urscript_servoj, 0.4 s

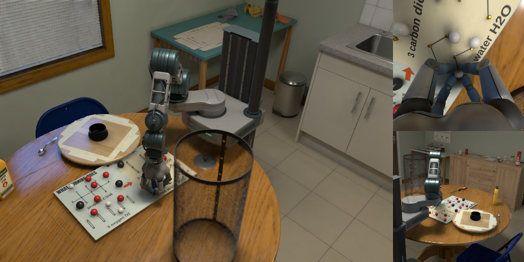R joints 36 -68 39 114 0 27 -35, 495 89 33, 0 0 -100, 39 92 0, 20, tips 0 -19 156, 19 0 156, 0 20 157, -20 0 156. Torso joints 590. Base. Camera 1195 873 1135, -61 -51 -60, -67 74 5
servoj([0.6319, -1.1849, 0.6765, 1.9918, -0.0034, 0.4727, -0.6136])
rq_move(223)
set_thumb([0.000, -0.019, 0.156])
set_index([0.019, 0.000, 0.156])
set_middle([0.000, 0.020, 0.157])
set_ring([-0.020, 0.000, 0.156])
set_torso([0.590])
set_base([0.000, 0.000, 0.0000])

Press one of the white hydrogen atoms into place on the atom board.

servoj([0.6285, -1.1742, 0.6069, 1.9923, -0.0035, 0.5436, -0.6119])
rq_move(222)
set_thumb([0.000, -0.019, 0.155])
set_index([0.020, 0.000, 0.156])
set_middle([0.000, 0.021, 0.157])
set_ring([-0.021, 0.000, 0.156])
set_base([0.000, 0.000, -0.0001])
